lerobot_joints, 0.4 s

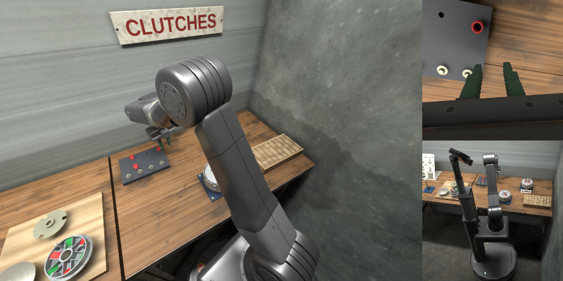R joints -98 46 66 0 67 4, 44 595 936, 0 0 -100, 100 6 0, 30. Torso joints 432. Base. Head 50 45. Camera -119 66 1476, 46 54 -71, 77 -64 0
{"j1.pos": -97.8, "j2.pos": 46.4, "j3.pos": 66.3, "j4.pos": 0.0, "j5.pos": 67.3, "j6.pos": 4.1, "grip.pos": 27, "t1.pos": 432.3, "forward.pos": 0.0, "left.pos": 0.0, "turn_left.pos": 0.0, "pan.pos": 50.0, "tilt.pos": 44.9}

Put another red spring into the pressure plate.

{"j1.pos": -98.9, "j2.pos": 54.0, "j3.pos": 54.6, "j4.pos": 0.1, "j5.pos": 70.9, "j6.pos": 5.2, "grip.pos": 27, "t1.pos": 432.3, "forward.pos": 0.0, "left.pos": 0.0, "turn_left.pos": 0.0, "pan.pos": 50.0, "tilt.pos": 44.9}
